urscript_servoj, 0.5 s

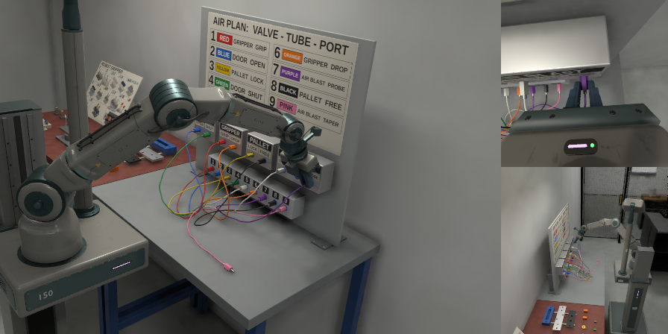R joints -49 47 30 70 -16 39 -14, 320 682 1074, 2 50 -86, 100 -1 1, 15. Torso joints 573. Base. Camera 1134 -387 1686, -65 65 -40, 68 73 8
servoj([-0.8580, 0.8153, 0.5295, 1.2255, -0.2875, 0.6848, -0.2377])
rq_move(221)
set_torso([0.573])
set_base([0.000, 0.000, 0.0000])

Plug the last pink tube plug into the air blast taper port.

servoj([-0.8318, 0.7837, 0.5464, 1.2581, -0.2758, 0.6978, -0.2537])
rq_move(196)
